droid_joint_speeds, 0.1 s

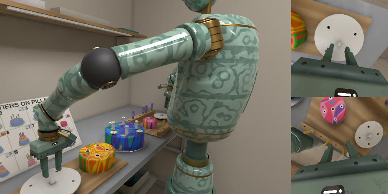R joints -3 103 -54 127 59 -32 32, 207 -431 951, 13 8 -99, 49 -87 -1, 42. L joints 72 45 -106 68 105 -67 28, 487 365 895, 0 0 -100, 27 96 0, 36. Torso joints 473. Base. Camera 55 821 1292, 24 -95 -21, -97 -26 6

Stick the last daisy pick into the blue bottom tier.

[-0.05, 0.12, -0.61, -0.40, -0.52, 0.90, -0.24, 0.61, 0.00, 0.00, 0.00, 0.00, 0.00, 0.00, 0.00, 0.67, 0.000, 0.000, 0.000, 0.00]
